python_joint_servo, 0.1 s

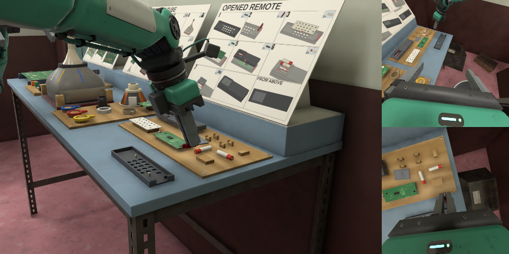R joints 89 54 -101 98 -108 64 47, 670 -317 72, 35 1 -94, 6 -100 2, 8. L joints 33 35 -21 144 -106 84 1, 411 81 243, 29 -76 -58, -94 -33 -4, 110. Torso joints 554. Camera 398 -886 292, 41 86 -30, 90 -43 0
right.servo_j([1.553, 0.936, -1.765, 1.718, -1.892, 1.116, 0.814])
right.gripper.move(0.008)
left.servo_j([0.584, 0.613, -0.364, 2.513, -1.857, 1.470, 0.023])
left.gripper.move(0.110)
torso.move(0.554)

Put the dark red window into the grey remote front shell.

right.servo_j([1.577, 1.034, -1.804, 1.842, -1.894, 1.094, 0.790])
right.gripper.move(0.005)
left.servo_j([0.592, 0.612, -0.364, 2.512, -1.853, 1.475, 0.028])
torso.move(0.551)
